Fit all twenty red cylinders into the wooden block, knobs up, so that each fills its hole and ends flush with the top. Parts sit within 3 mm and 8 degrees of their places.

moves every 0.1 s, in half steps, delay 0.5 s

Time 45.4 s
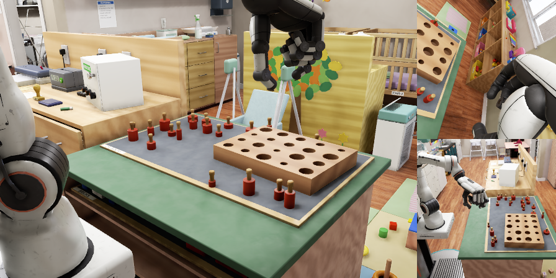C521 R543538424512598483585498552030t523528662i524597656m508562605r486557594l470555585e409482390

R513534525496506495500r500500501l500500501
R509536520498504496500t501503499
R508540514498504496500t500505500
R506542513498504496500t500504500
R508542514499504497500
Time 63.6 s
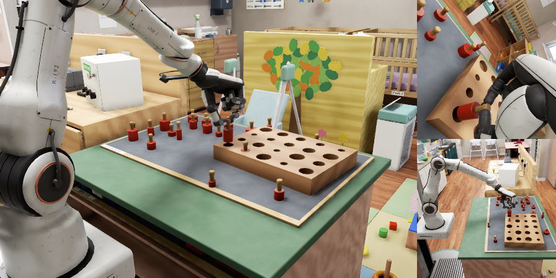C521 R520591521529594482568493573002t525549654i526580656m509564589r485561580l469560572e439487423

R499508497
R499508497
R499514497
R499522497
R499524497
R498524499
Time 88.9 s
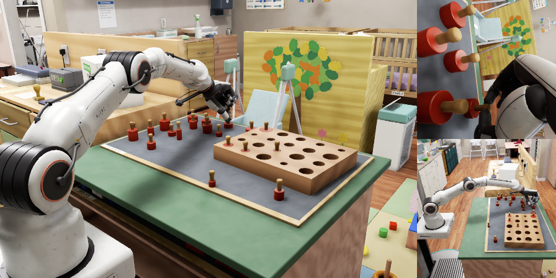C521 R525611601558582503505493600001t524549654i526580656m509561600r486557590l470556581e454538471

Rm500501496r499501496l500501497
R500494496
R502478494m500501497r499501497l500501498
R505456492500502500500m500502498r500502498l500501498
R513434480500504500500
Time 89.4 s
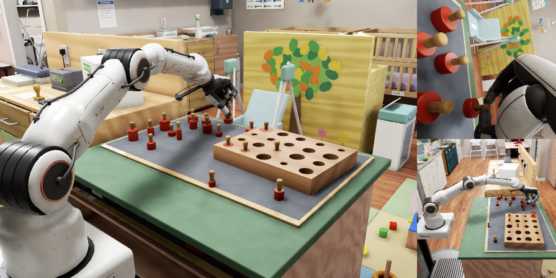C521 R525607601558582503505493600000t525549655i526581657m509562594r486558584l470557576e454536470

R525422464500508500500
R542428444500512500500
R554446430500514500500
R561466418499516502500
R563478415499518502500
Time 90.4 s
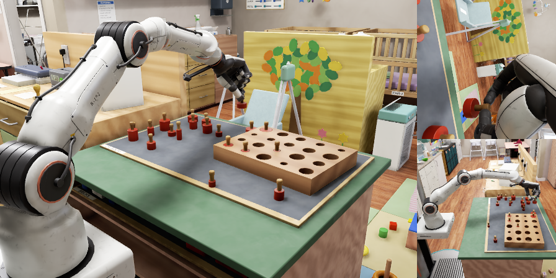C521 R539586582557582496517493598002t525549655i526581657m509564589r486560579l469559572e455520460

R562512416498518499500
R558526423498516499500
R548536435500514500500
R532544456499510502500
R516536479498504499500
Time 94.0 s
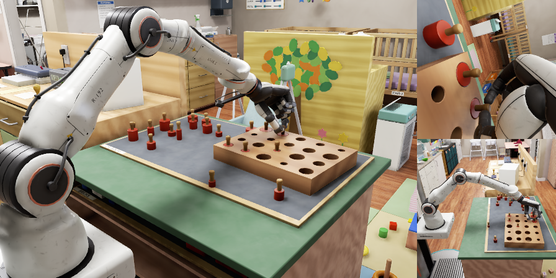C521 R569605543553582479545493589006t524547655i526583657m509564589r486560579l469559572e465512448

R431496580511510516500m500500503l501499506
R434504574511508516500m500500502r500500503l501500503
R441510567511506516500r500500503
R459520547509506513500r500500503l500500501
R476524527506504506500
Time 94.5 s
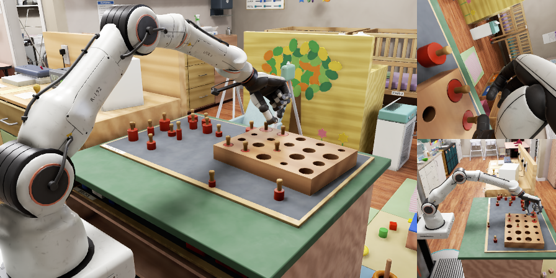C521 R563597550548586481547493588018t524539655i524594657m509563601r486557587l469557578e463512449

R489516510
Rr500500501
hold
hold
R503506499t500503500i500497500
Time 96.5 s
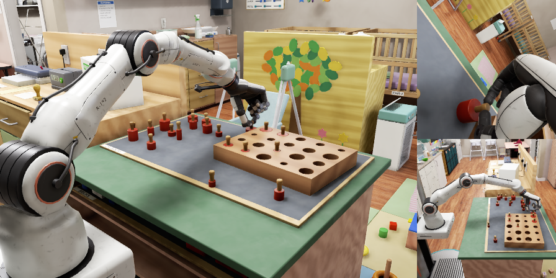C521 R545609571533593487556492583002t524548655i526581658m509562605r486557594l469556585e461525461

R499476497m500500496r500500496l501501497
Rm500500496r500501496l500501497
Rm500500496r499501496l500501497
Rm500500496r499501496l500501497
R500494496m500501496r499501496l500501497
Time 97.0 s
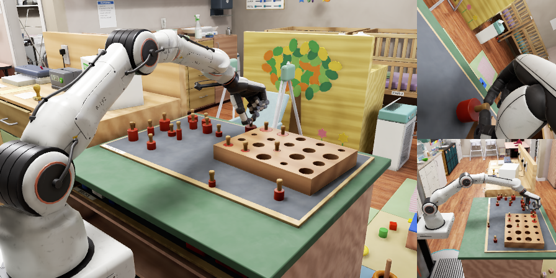C521 R545606571533593487556492583001t524548654i526580656m509562600r486557589l470557580e460524461

R500478496
R502456494
R503430483502502501500m500501498r500502499l500500499
R509416468502504501500
R517420442500508500500
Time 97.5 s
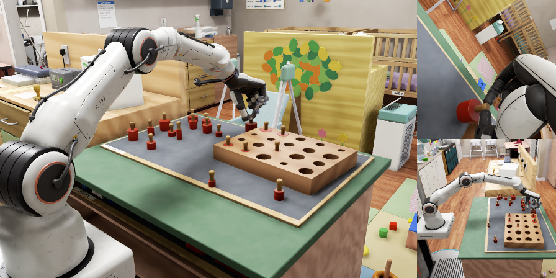C521 R545603571533593487556492583001t524549654i526580657m509562593r486558583l470558575e460524460

R526442422499510502500
R531470406499512502500
R532488400499514502500
R532496397500514500500
R533498395500514500500
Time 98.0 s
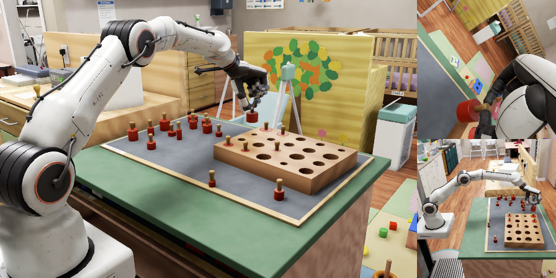C521 R546590568533594487557491582002t524549654i526580657m509564589r486560580l469559573e459518456

R531498394497514501500
R532500397497514501500
R532500400497514501500
R532502397497516501500
R531506399500514500500
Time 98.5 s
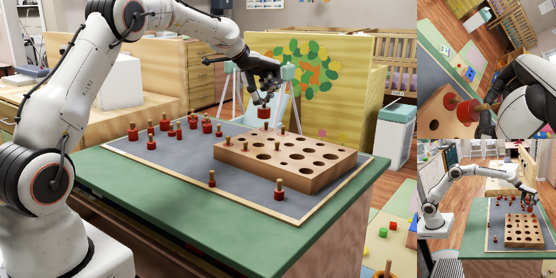C521 R554582544531594484566491575002t524549654i526580657m509564589r486560580l469559572e457503442

R532514400500514500500
R530526408498514499500
R524538425497512501500
R515540450
R506536475498502499500
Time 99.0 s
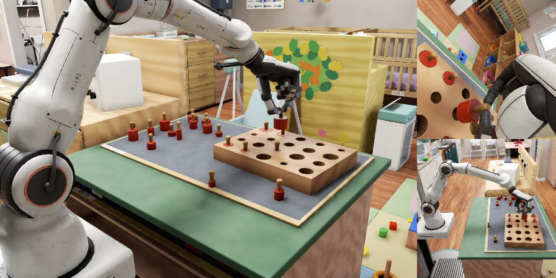C521 R563582516528594480575491566002t524549654i526580657m509564589r486560580l469559572e456494429

R501522491
R499506497
Rt502507497r500501499
hold
hold
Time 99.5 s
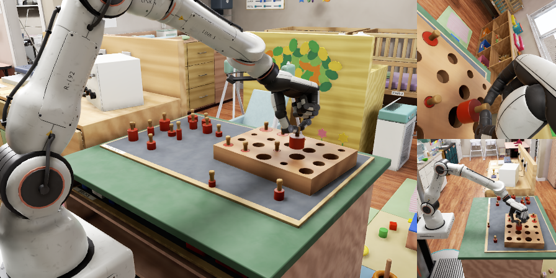C521 R570590494526594478581491558002t524549654i526580657m509564589r486560580l469559572e456492422

hold
R498498499
R497498501
hold
hold
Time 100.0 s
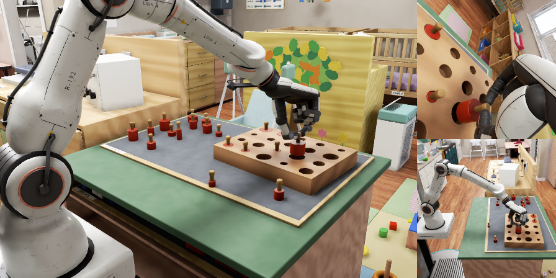C521 R570593493526594477581491558002t524549654i526580657m509564589r486561579l469559572e457492422

hold
R499504497
R500508496498502499500
R499510497
R500508500
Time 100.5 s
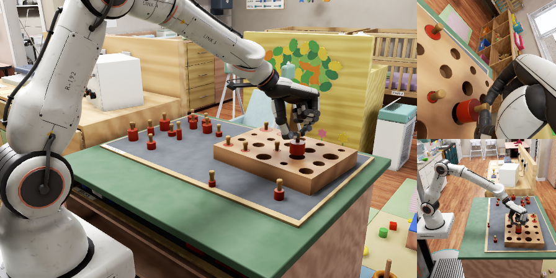C521 R570593493526594477581491558002t524549654i526580657m509564589r486561579l469559572e457492422

R498510499
R498512499
R498518499
R499522497
R499526497
R498526499
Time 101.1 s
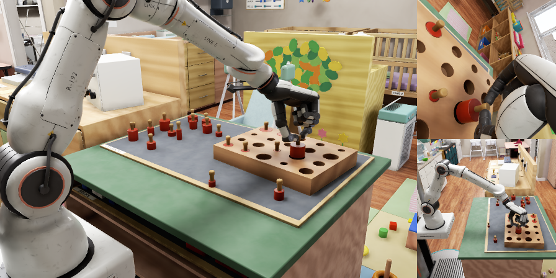C521 R570596493527593476582491557002t524549654i526580657m509564589r486561579l469559572e457493423

R498520499
R498510499
hold
hold
hold
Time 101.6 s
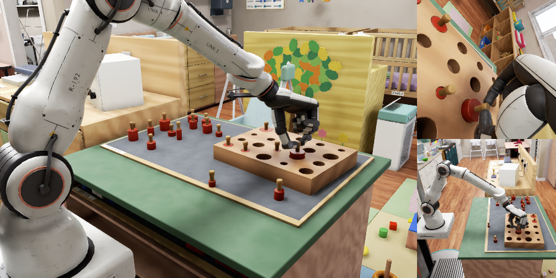C521 R570601492527593476582491557002t524549654i526580657m509564589r486561579l469559572e459494424

R499500497t501504499i501497499
Rt501500500i500499500
Rt500499500i500501500
Rt500498500i500502500
Rt500498499i500502499
R500496500t500497499i500503499
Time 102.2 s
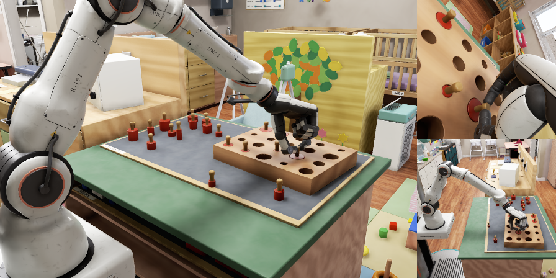C521 R570604493527593476582491557002t524549654i526580657m509564589r486561579l469559572e460495425

R497478501500498500500t500492500i499510500m500499506r500500504l501498504
R492460509500496500500i498511500m500497510r500498505
R474460538499490497500t500496501m500498512r500497510l501498508
R453476567497482493500m500500509l501498506
R443484587496478491500m500501506r499500505l500500505
R441490590496476491500m500500504r500500503l500500502
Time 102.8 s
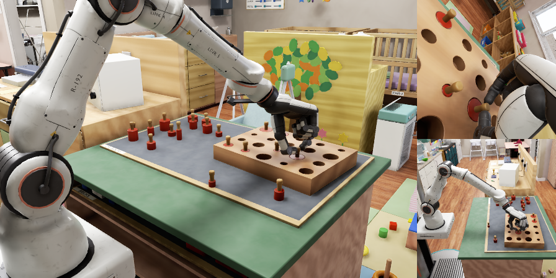C521 R570605493527593476582491557007t525545654i526583656m509564589r486561579l469559572e460495425

R441496590496474491500r500500503l500500503
R440498588496474491500
R440498588498476492500r500499502
R439498589498476492500l501500501
R440498588498476492500
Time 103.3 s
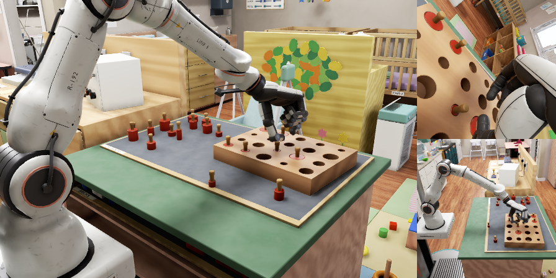C521 R562597506533592478574489567018t524539655i524594656m509562603r486558590l470556581e455493427

R442498589499474490500
R442500589499474490500
R442498589498476492500
R441498586498476492500
R442496589498474492500
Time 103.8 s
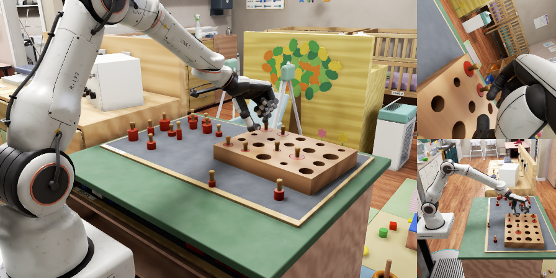C521 R546596531546587483555487582017t524539655i524594656m509561605r486557593l469556584e451495434

R443496587498474492500
R443498587498474492500
R441498586499474490500
R444496585499476490500
R444496585498476492500
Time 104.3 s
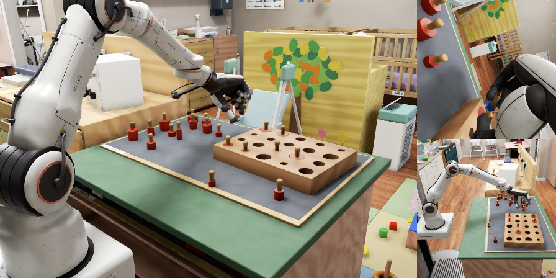C521 R531596557556582492533486593017t524539655i524594656m509561605r486557594l470556585e447500444

R442498589498474492500
R443496587498474492500
R445496588499474490500
R444500590501474491500
R445506588500474493500
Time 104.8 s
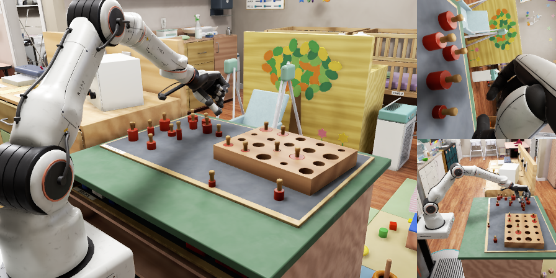C521 R515596582564577503510487599017t524539655i524594656m509561605r486557594l470556585e444508455

R449512581500476493500
R453518574500478493500
R469526549502484494500
R485526528502490497500
R496516510
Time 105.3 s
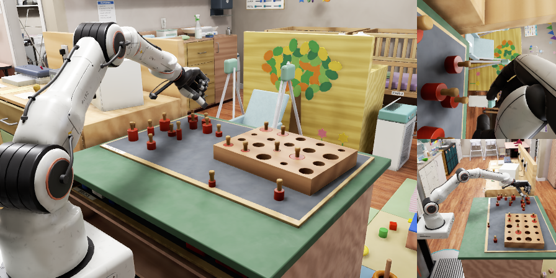C521 R499596607568572516486491599017t524539655i524594656m509561605r486557594l470556585e441522467

R499504502
hold
hold
hold
hold
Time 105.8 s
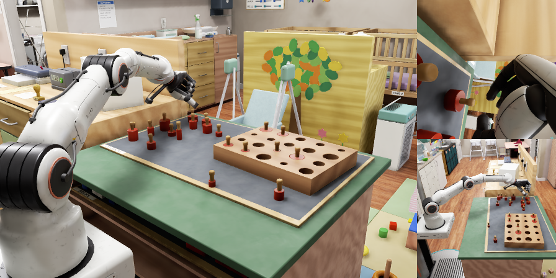C521 R489602624569568525470495595017t524539655i524594656m509561605r486557594l470556585e439541476

R502496494
hold
hold
hold
R500508500t500503500i500497500
R499518502t500505500i501495500
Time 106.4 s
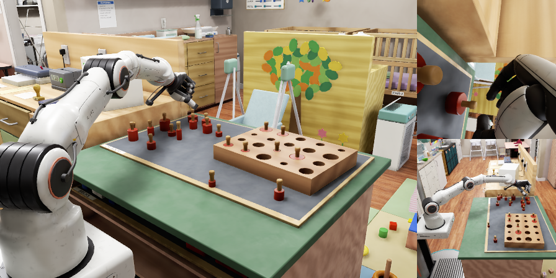C521 R488603625568568526470494595017t524539655i524594656m509561605r486557594l470556585e439542477

R499526502
R499522502t500503500i501495500
R499518497i500495500
R499510497t500502500i500495500
R499502497t500502500i501495500
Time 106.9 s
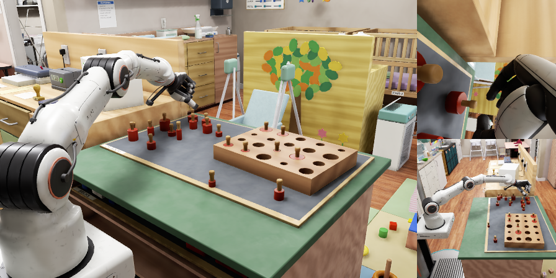C521 R489603625568568526470494595016t524540655i524593656m509561605r486557594l470556585e439542477

Rt500503500i501495500
Rt500504500i501495500
Rt500504500i500495500
Rt500500499i500499499
R500496496t500503498i500496497m500501498r500501498l500500498
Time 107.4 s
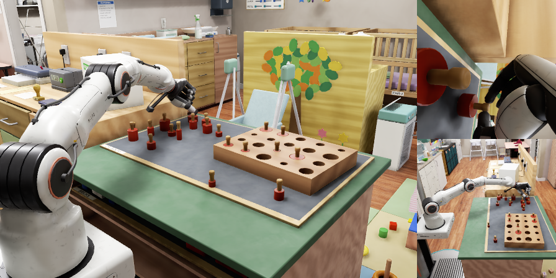C521 R488610626568568526470494595007t525545655i525586657m509561605r486557594l470556585e439546478

R500490496t500506497i501494496m500500495r500500496l501500496
R500480496t501507497r500500496
R499470497t501508497i501493497m500500495r500500496l501501496
R499468497m500500496r500500496l501501496
R499478497m500500496r500500496
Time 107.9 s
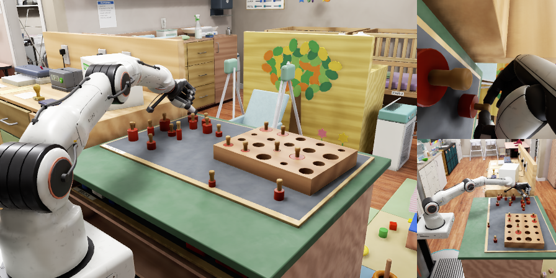C521 R488610626568568526470494595002t525548655i526581658m509561605r486557594l470556585e439546478

Rm500500496r500501496l500501497
Rm500500496r499501496l500501497
Rm500500496r499501496l500501497
R500494496m500500496r499501497l500501497
R502476494
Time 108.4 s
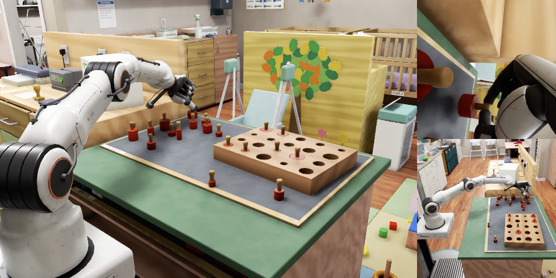C521 R488605626568568526470494595001t525549654i526580656m509562598r486557588l470557579e439544477

R505454492m500502498r500502498l500501498
R517430477500504500500
R527422460500508500500
R543428442500512500500t500506498m500501499r499502499
R557446427500516500500
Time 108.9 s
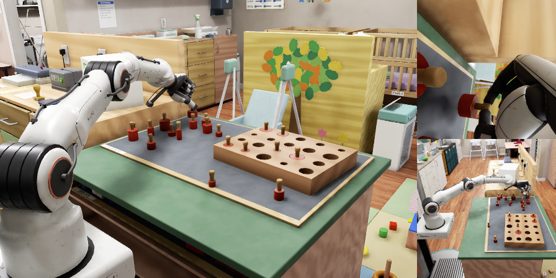C521 R488604626568568526470494595001t525549654i526580656m509562592r486558582l469558574e439544477

R566466418500520500500
R568480415500520500500
R568492415499520502500
R568498415499520502500
R569498413498522499500
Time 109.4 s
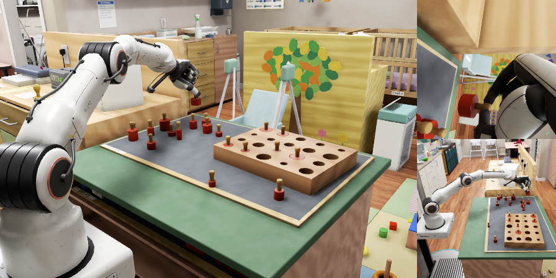C521 R494588618570568523474494596002t525549654i526580656m509564590r486560580l469559572e440530471

R568500415498522499500
R568500415498522499500
R569500413498520499500
R570498412498520499500
R571498413500522500500
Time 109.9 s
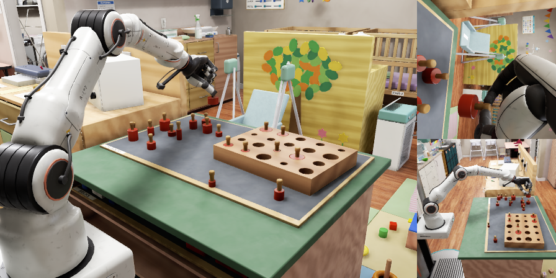C521 R513583595572568512491492599002t524549654i526580656m509564589r485561580l469559572e443512459

R570500414500522500500
R568500415498520499500
R569500413498520499500
R569498413500522500500
R568498415500520500500
